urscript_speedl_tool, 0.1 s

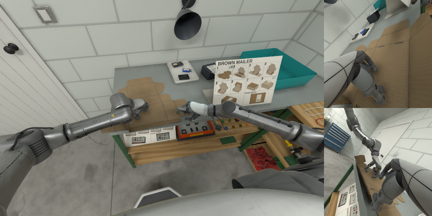R 111 590 417, -55 82 16, -79 -57 23, 28, tips 15 20 122, 16 82 123, 7 47 80, -11 43 72. L -123 657 482, 0 100 1, -59 1 -81, 29, tips 14 -18 122, 17 -80 123, 7 -47 80, -11 -43 72. Base. Head -13 51. Camera 1443, 0 78 63, 100 0 0

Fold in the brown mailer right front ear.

speedl(in_tool([0.021, 0.004, 0.032, 0.00, 0.00, 0.00]), a=5) # right
rq_move(186) # right
set_thumb([0.000, 0.000, 0.000]) # right
set_index([0.000, 0.000, 0.000]) # right
set_middle([0.000, 0.000, 0.000]) # right
set_ring([0.000, 0.000, 0.000]) # right
speedl(in_tool([0.000, 0.000, 0.000, 0.00, 0.00, 0.00]), a=5) # left
rq_move(189) # left
set_thumb([0.000, -0.013, 0.003]) # left
set_index([0.000, -0.011, 0.003]) # left
set_middle([0.000, 0.000, 0.000]) # left
set_ring([0.000, 0.000, 0.000]) # left
set_base([0.000, 0.000, 0.00])
set_head([0.00, 0.00])
